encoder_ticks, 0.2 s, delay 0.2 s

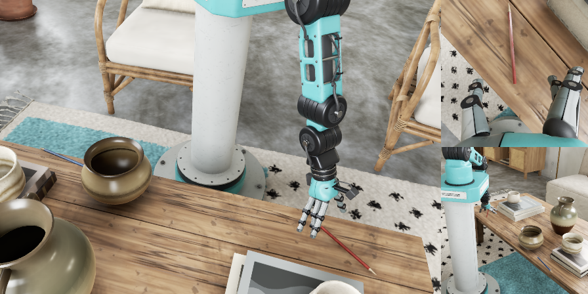R joints -89 108 57 -3 -11 83, 14 573 437, -5 44 -90, 99 11 0, 105, tips 0 -60 123, 19 83 111, 0 60 124, -19 86 108. Camera 584 856 1158, -43 -60 -67, -85 53 8
1036,3274,2697,2012,1927,2991,105,0,-60,123,19,83,111,0,60,124,-19,86,108

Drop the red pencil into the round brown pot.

1036,3282,2683,2013,1932,2991,102,0,-59,122,19,86,108,0,56,123,-19,86,108
